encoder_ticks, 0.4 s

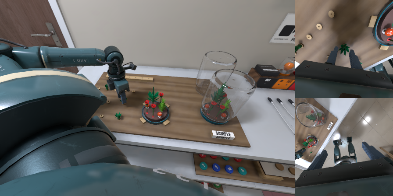R joints 154 13 -126 72 -28 100 -136, 408 -85 1274, 0 0 -100, 0 -100 0, 110. L joints 87 102 -98 120 -95 79 8, 294 457 876, 1 -1 -100, -20 -98 0, 36. Torso joints 364. Base. Head 47 44. Camera 85 60 1296, 49 52 -70, 73 -69 0
3805,2194,618,2872,1725,3191,505,110,3038,3203,927,3417,966,2951,2137,36,364,0,0,2048,2580,2550

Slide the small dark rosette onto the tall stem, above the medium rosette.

3805,2194,618,2872,1725,3191,505,110,3041,3205,935,3419,971,2960,2136,36,364,0,0,2048,2580,2550
